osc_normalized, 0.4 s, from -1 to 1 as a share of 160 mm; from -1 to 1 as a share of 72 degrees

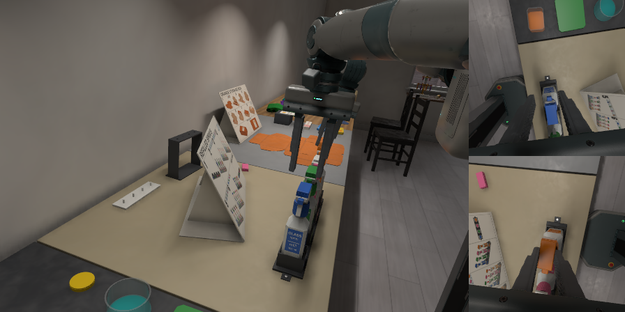R 437 -94 236, 15 0 -99, -99 1 -15, 29. L 438 357 312, 0 0 -100, 100 0 0, 45. Base. Camera 376 998 563, 31 -88 -36, -93 -36 9

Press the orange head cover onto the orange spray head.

[0.011, -0.004, 0.084, 0.000, 0.000, 0.000, 0.71, 0.005, 0.000, -0.002, 0.000, 0.000, 0.000, 0.30, 0.000, 0.000, 0.000]
